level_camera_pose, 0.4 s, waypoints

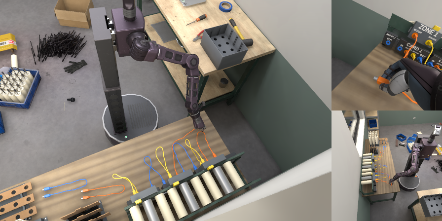R 349 1419 677, 28 96 10, 35 0 -94, 10, tips 13 28 104, 20 51 105, 6 50 105, -8 34 51, -17 32 46. Base. Camera 2232, 7 87 49, 100 -8 0
R587855419528596510535500406010t500500500i500500500m500500500r500500500l500500500 B500500500

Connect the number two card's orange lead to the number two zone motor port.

R586838418534594502507500400000t502521491i498491497m499489495r500500497l500501498
